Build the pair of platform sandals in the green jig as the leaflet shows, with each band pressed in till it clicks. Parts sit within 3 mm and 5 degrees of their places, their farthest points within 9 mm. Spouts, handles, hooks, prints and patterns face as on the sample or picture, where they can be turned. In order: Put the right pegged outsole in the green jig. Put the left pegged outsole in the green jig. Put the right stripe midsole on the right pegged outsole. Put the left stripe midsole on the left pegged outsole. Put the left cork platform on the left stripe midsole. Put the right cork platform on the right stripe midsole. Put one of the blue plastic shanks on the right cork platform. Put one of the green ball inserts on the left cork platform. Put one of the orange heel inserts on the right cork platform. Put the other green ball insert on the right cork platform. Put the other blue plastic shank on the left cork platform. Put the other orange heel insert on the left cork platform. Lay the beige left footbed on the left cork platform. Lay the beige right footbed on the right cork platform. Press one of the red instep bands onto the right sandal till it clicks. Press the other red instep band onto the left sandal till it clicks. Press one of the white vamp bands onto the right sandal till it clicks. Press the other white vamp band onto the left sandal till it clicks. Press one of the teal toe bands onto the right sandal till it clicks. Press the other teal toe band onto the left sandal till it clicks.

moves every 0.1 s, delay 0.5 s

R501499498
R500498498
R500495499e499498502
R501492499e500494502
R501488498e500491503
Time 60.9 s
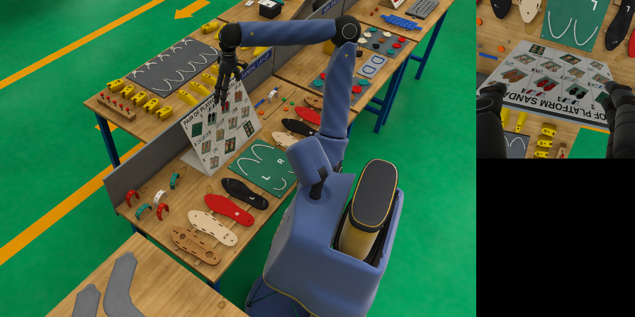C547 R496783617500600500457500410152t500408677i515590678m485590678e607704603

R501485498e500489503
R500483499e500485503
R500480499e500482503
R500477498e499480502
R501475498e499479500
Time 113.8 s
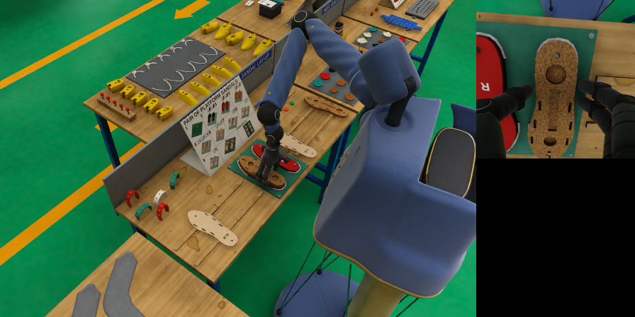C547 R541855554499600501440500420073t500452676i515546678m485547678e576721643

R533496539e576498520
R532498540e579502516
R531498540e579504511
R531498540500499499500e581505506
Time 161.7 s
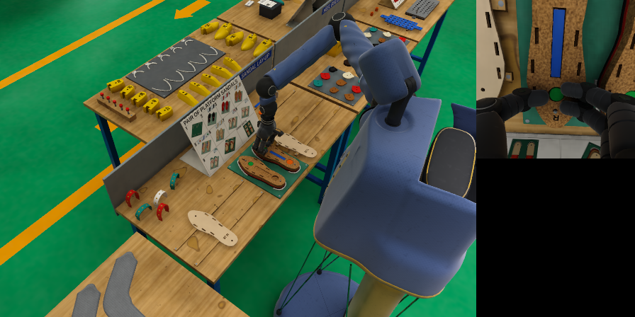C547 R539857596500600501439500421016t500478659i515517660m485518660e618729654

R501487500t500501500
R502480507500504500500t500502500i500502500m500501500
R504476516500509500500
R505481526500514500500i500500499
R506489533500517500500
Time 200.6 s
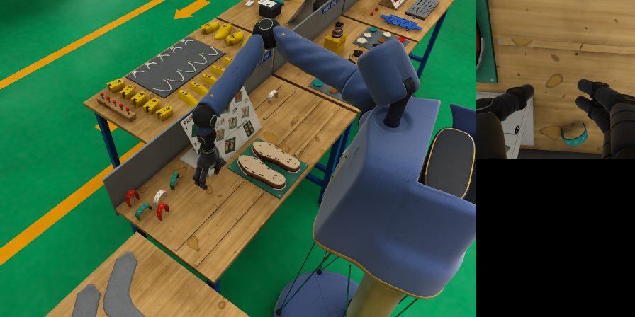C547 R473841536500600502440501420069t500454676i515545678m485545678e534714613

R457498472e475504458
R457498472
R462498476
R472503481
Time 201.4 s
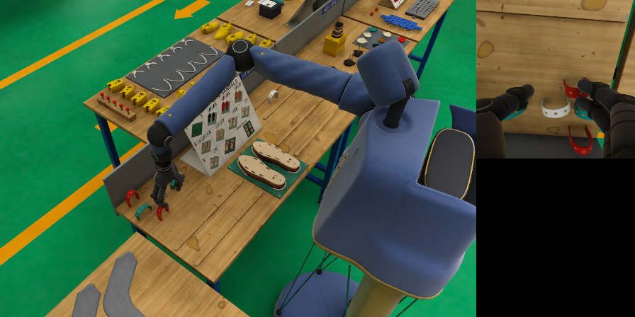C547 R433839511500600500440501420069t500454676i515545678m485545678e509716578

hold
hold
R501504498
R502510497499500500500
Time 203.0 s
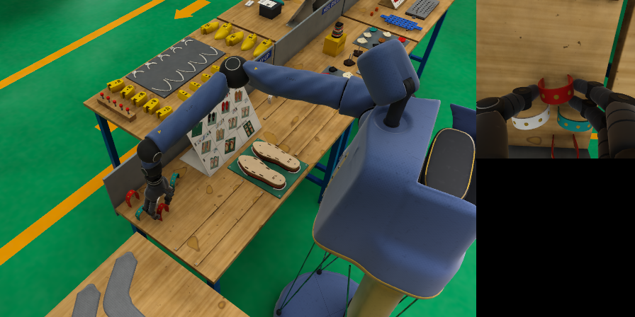C547 R425852505500600500440499420049t500463677i515537679m485532678e505725568

R502488499t500527490
R509479504
R519474511500501500500t500525491i500457487m500501501
R531478519500502500500
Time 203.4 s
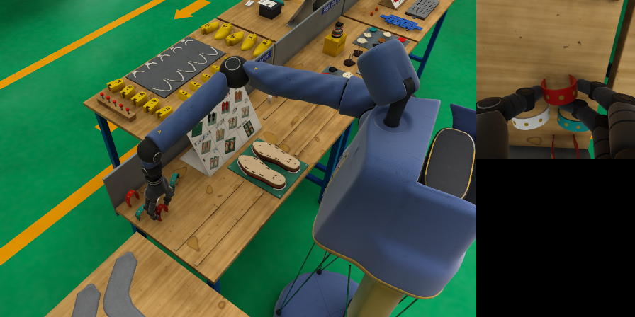C547 R425853505500600499440499420033t500470674i515541679m485512671e505725568

R541487524499502499500t500523491i500458487e521490540
R545493527499502499500t500523492i500459488m500502501
R546495528499502499500t500522492i500460488
R546496528499502499500t500521492i500461488m500502500
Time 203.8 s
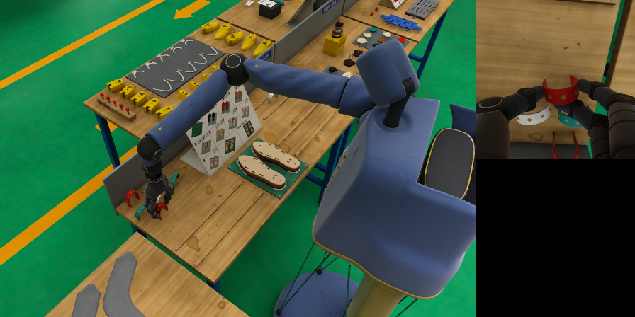C547 R426848506500600500440499420030t500472674i515543679m485508671e506722571

R546496527499502499500t500521493m500502500
R546495527500502499500t500520493e530497537
R546495527500502499500e532496536
R546496527499502499500t500524492i500459488m500498500e535498536
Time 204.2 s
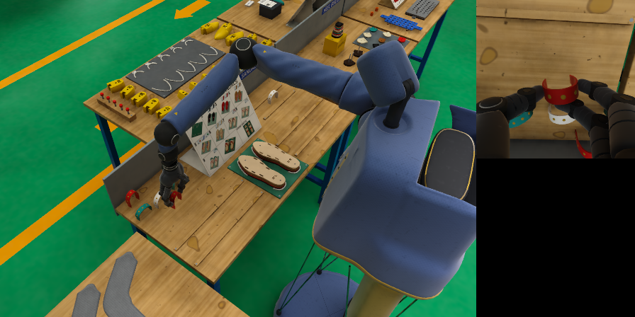C547 R443842516499600499438498422031t500472675i515542679m485509672e515717589

R547497528499502499500e537498535
R545495528500503499500
R546496527
R546496527499502499500t500523492i500464490m500501500
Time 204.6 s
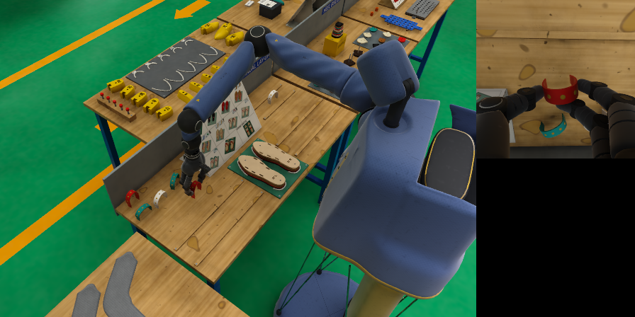C547 R463840529499600498435498424033t500471675i515542679m485511672e529716608

R545495527499502499500t500521493i500466491m500502501e545500530
R546495527499502499500t500520493m500503501e546498527
R545495527500502499500t500519494i500463490e548498527
R545495527500502499500e550499525
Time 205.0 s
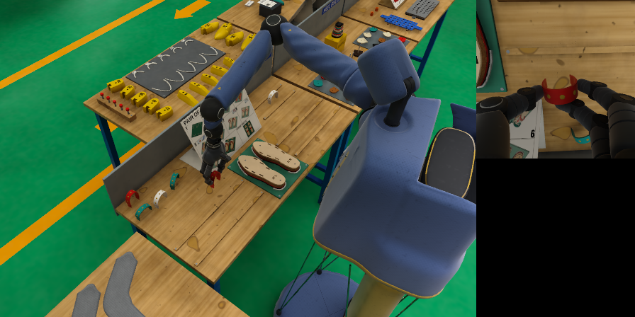C547 R483838542498600497432497426032t500471676i515542679m485509672e546714623

R545496527499502499500t500523492i500460488m500498499e554500523
R546496527499502499500t500528489i500458486m500495498e558502522
R546495527500503499500t500529488i500457486m500494497e559501520
R545495527500503499500t500530488i500456485m500495498e559501516
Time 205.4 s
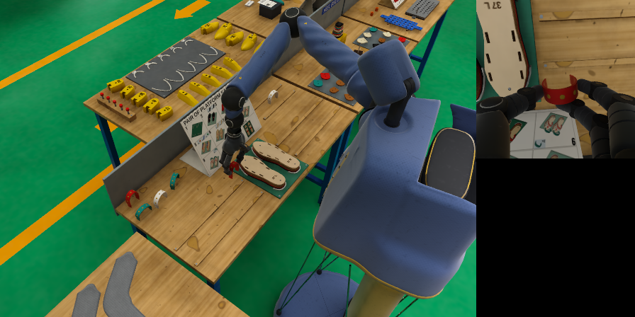C547 R503837554499600496430496428033t500471676i515542679m485511672e566714637

R545496526500502499500e562503514
R544497526500502499500e567505513
R543499525500502499500e566507509
R536506520e553509505
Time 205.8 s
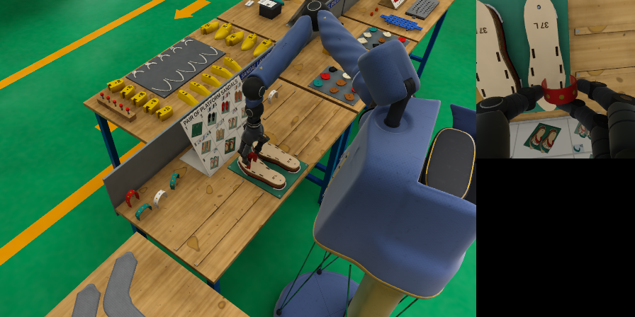C547 R524836567499600495428496431032t500470676i515541679m485510672e590713648

R526512514500501499500e539508503
R514514507
R505512501
R501506498
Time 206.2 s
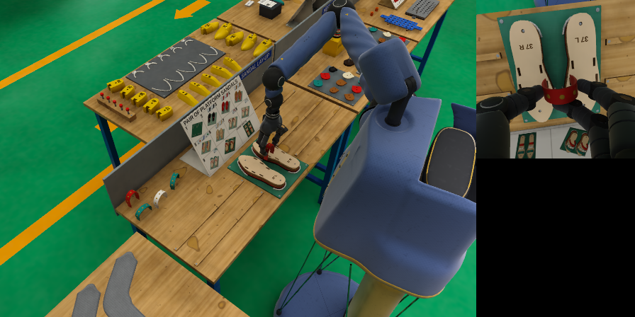C547 R544834579499600494425495434030t500471676i515541679m485505670e618714654

R500500499
hold
hold
R500499497501500501500
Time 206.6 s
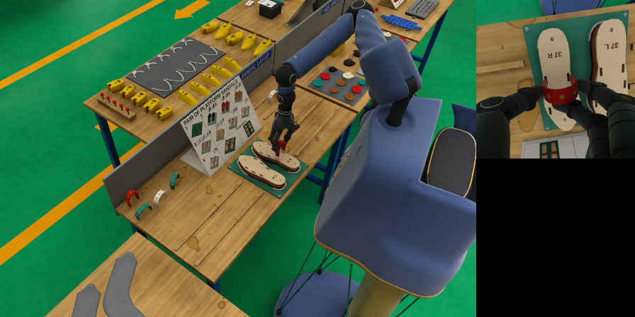C547 R556839587499600494424495435030t500471676i515541679m485505670e634717655

R499500497502501501500
R499503497502501501500
R500506498
R501508499
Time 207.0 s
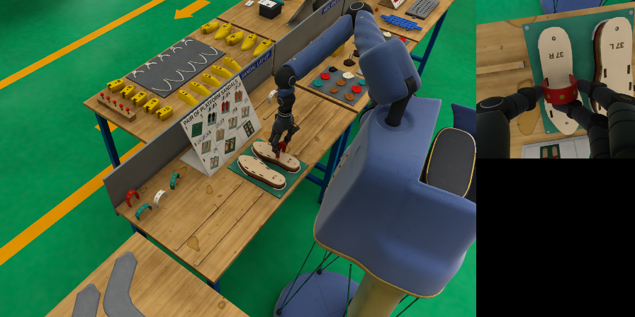C547 R556841587500600494424496435030t500471676i515541679m485505670e634718655

R501507499
R500504498
R500500498
hold
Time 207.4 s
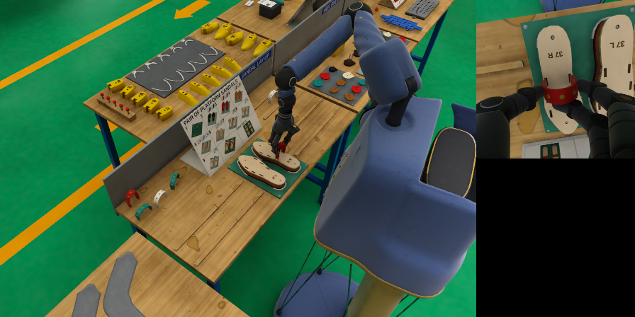C547 R556842586499600496424496435030t500471676i515541679m485505670e633719655

hold
R501503499
R501508499
R501510499
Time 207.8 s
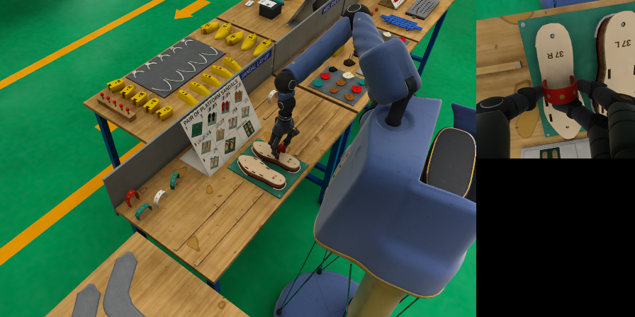C547 R556845586498600496424496435030t500471676i515541679m485505670e632720655

R501513499t500532486i500459488
R501513499
hold
hold
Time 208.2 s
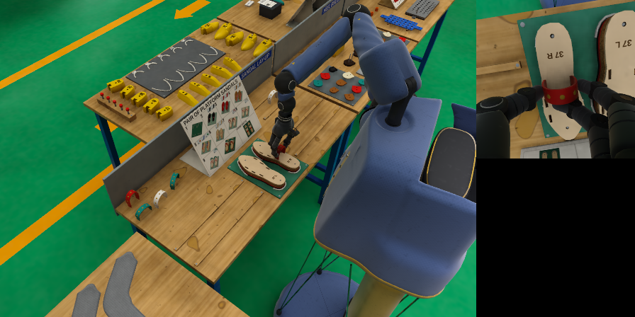C547 R556846586498600496424496435029t500471676i515542679m485505670e632721655

hold
R500506498
R500502498
R501498498
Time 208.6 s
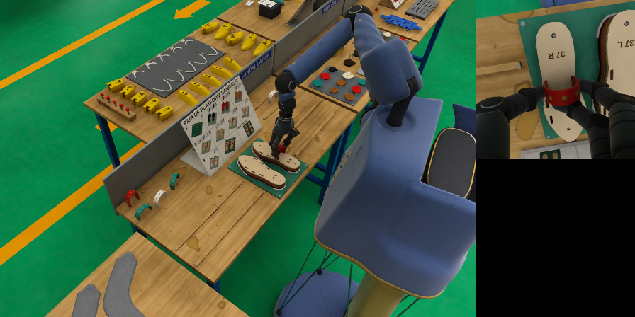C547 R556847587498600495424496435028t500474674i515544678m485505670e633721655

R501495499
R501495499
hold
Rt500527488i500454487
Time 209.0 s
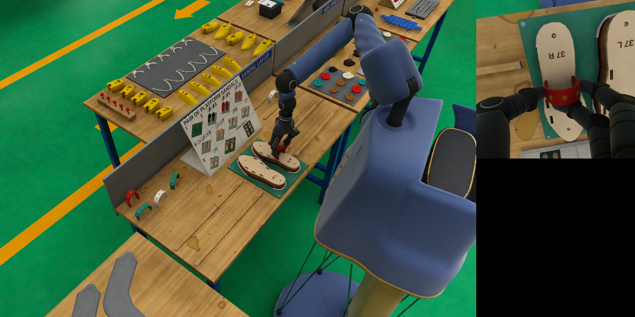C547 R556846587498600495424495435028t500474674i515545679m485505670e634722655

hold
Rt500520492i500465492
R500499499t500507498i500487499
R500501498t500499500i500501500m500501500e499499500
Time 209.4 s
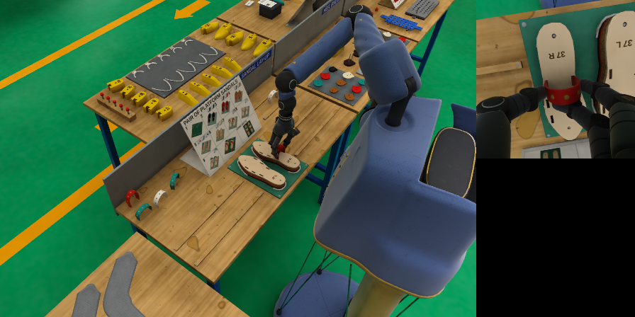C547 R556845587498600496424496435027t500476674i515546680m485505670e634721655

Rt500498500i500502500m500502500
R500500499t500498500i500504500m500504501
Rt500497500i500504500m500505501
R500498498t500484501i500511499m500527506
R499493497t500476501i500512499m500535507
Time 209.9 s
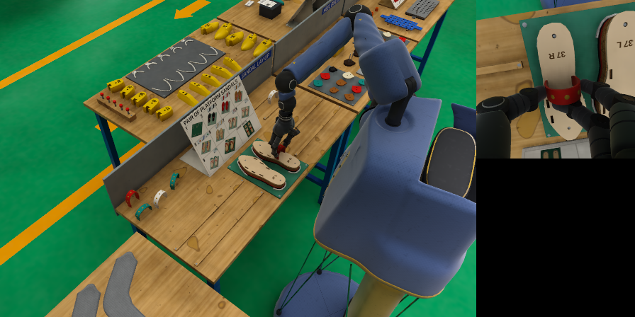C547 R556845587498600496424496435028t500475674i515547680m485505670e634721655

R497486496t500491501i500499498m500523505
R494477496t500495501i500500499m500516502
R489471494501499500500i500496499m500508501
R475474488501499501500i500497500e475486498
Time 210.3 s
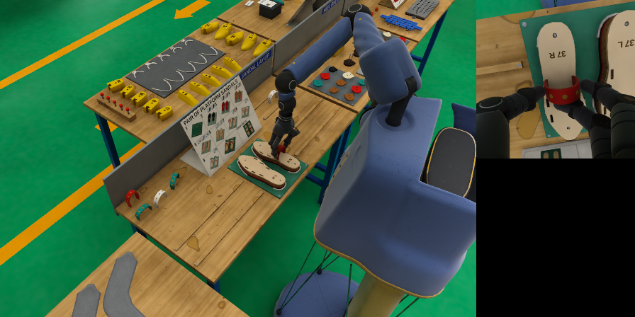C547 R556846587498600496424496435035t500472675i515550680m485508670e633720655

R461481482502499502500t500499500i500495500e456486496
R452488479502499502500t500499500i500494500m500502500e444489492
R450492478502499502500i500493500e445491491
R451493477502499502500i500494500
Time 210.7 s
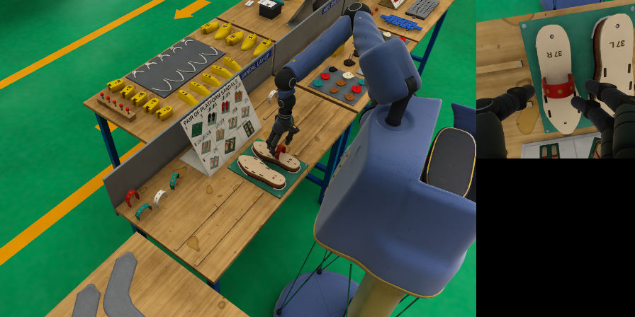C547 R555840586498600496424496435068t500456676i515555678m485538677e632718655

R451494477502499503500
R451494477502499503500
R451494478502499503500e454495483
R450494477502499503500e456494482
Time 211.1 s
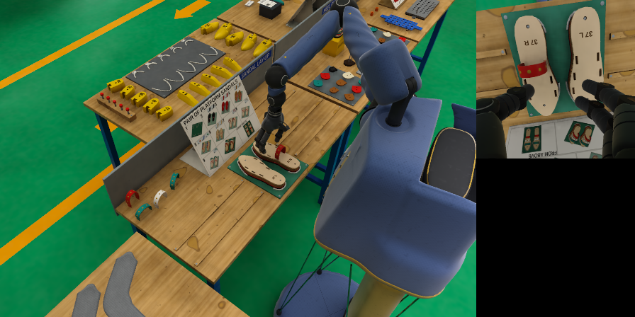C547 R539832580496600499425496434071t500454677i515551678m485544678e613712653

R450494477502499503500e457496480
R450495477502499503500e457499478
R451497477502499503500e459500477
R451498477502499504500e461500475
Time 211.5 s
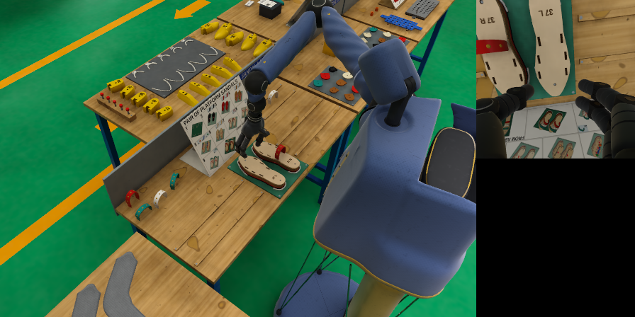C547 R517830570493600501426496433069t500454677i515546678m485545678e588709647

R450498477502499504500
R450499478502499503500
R451500478502499503500
R451501477502499503500e465504470
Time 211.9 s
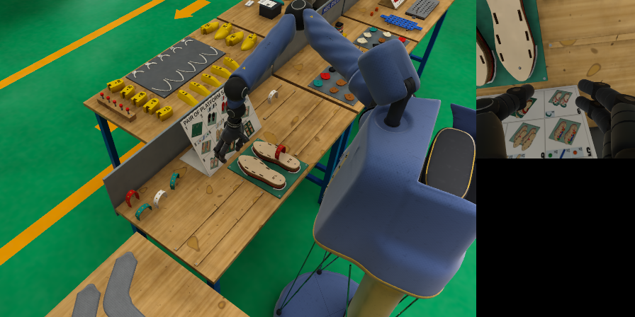C547 R494828561490599504427495432069t500454677i515545678m485545678e566706636

R450501477503498504500e465502467
R450503477e467505467
R451504477502499503500
R450504478503499504500
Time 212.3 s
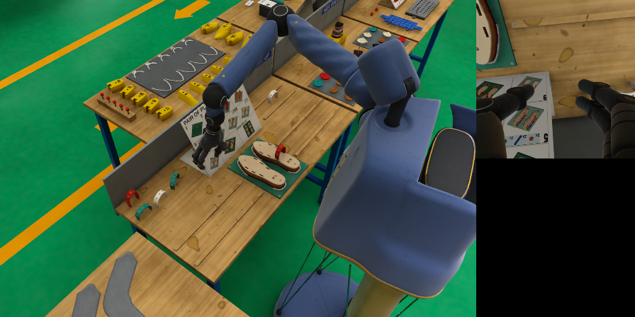C547 R471827551486599507428495430069t500454677i515545678m485545678e547706624

R450505478503499504500
R450505478502499504500e473509463
R450505478502499504500e473507459
R451505478503499503500
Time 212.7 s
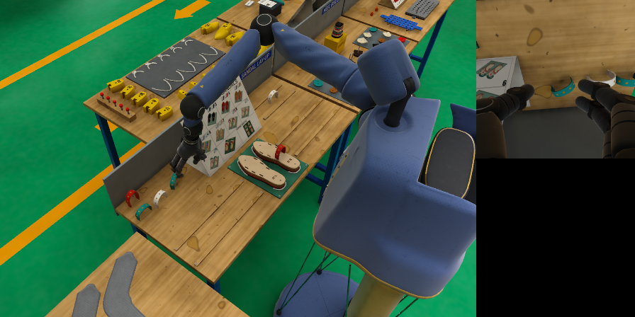C547 R449829541483598509430495429069t500454677i515545678m485545678e531707609

R451505478503499503500
R454507480502499504500
R460510484502499503500
R469514490502499503500
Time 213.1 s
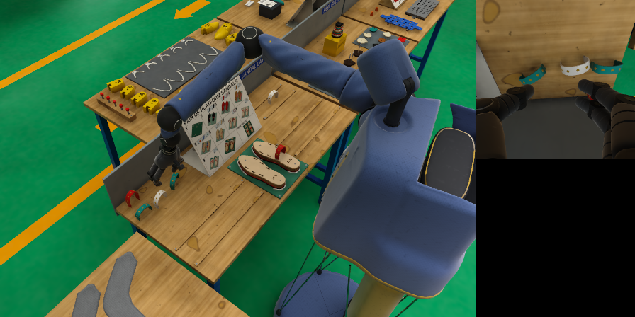C547 R426831532479597512431494428069t500454677i515545678m485545678e518711592

R478517495
R487517500e494515486
R494513502e496510492
R499507502
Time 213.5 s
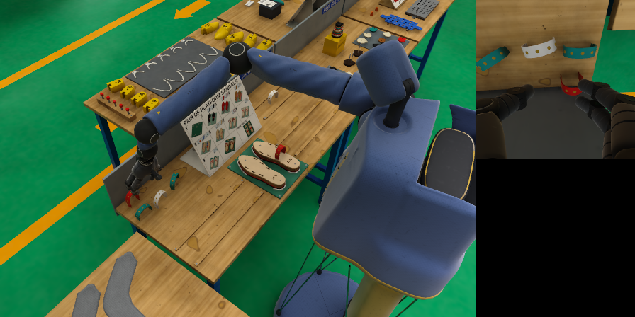C547 R405834523476596515432494427069t500454677i515545678m485545678e507715572

hold
hold
hold
hold
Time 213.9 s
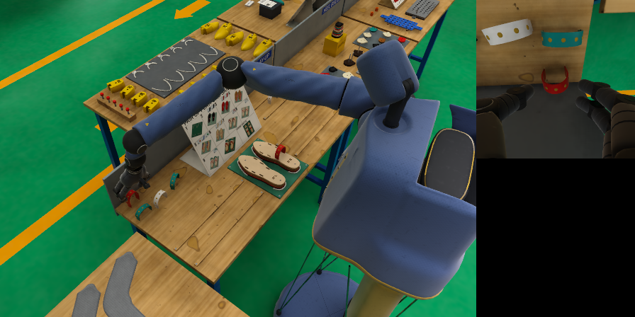C547 R394842520474595516433494426069t500454677i515545678m485545678e502721561

hold
hold
R501499500
hold
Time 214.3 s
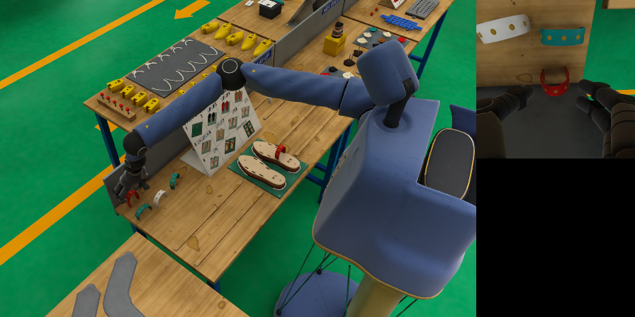C547 R393843520474595516433494426069t500454677i515545678m485545678e502722561

hold
R501499499
hold
R500502499
R499507500
R498511501
R496514502
R496514501t500508500i500492500m500492500
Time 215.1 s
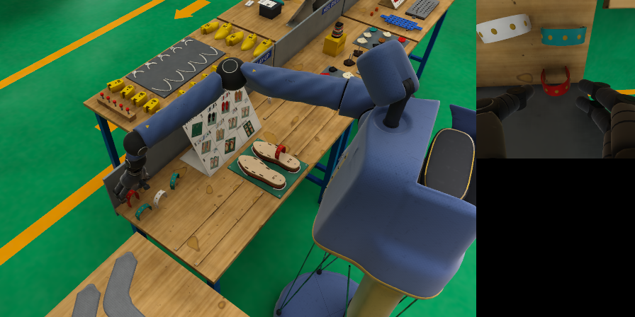C547 R393844521473595516433494426069t500454677i515545678m485545678e502722561

R497512500t500512500i500488500m500488500
R498507500t500512500i500488500m500488500
Rt500512500i500488500m500488500
Rt500506498i500495499m500498499
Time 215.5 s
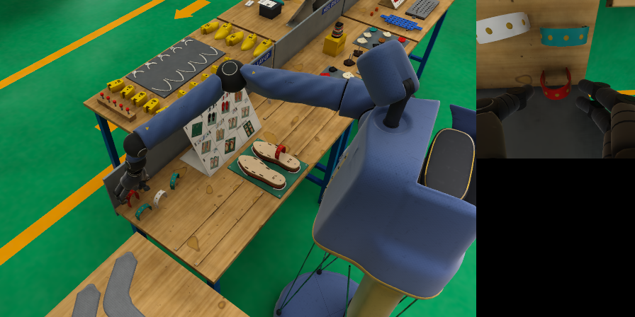C547 R393847521474595516433494426069t500454677i515545678m485545678e502725560

Rt500519494i500485496m500490497
Rt500530488i500474492m500483494
Rt500532487i500470490m500481493
Rt500532488i500464489m500484495
